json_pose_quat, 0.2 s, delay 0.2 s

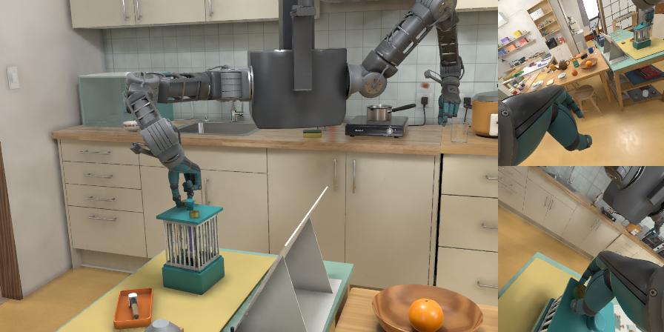R 466 -392 230, -1 0 -100, -84 54 1, 19, tips 15 23 124, 15 71 126, 6 44 74, -10 40 66. L -17 546 332, -2 -17 -98, -99 17 0, 23, tips 15 -20 124, 15 -73 125, 7 -43 74, -10 -40 66. Base. Camera 1837 -311 644, -97 7 -23, 8 100 -3
{"right": {"position": [0.466, -0.392, 0.230], "rotation": [0.003, 0.479, -0.878, -0.003], "gripper": 0.019, "thumb": [0.015, 0.023, 0.124], "index": [0.015, 0.071, 0.126], "middle": [0.006, 0.044, 0.074], "ring": [-0.010, 0.040, 0.066]}, "left": {"position": [-0.017, 0.546, 0.332], "rotation": [0.065, 0.643, -0.761, 0.058], "gripper": 0.023, "thumb": [0.015, -0.020, 0.124], "index": [0.015, -0.073, 0.125], "middle": [0.007, -0.043, 0.074], "ring": [-0.010, -0.040, 0.066]}, "base": [0.000, 0.000, 0.000]}

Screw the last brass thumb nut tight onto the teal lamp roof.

{"right": {"position": [0.450, -0.387, 0.295], "rotation": [0.002, 0.479, -0.878, -0.003], "gripper": 0.025, "thumb": [0.015, 0.019, 0.124], "index": [0.015, 0.075, 0.126]}, "left": {"middle": [0.007, -0.043, 0.073]}}
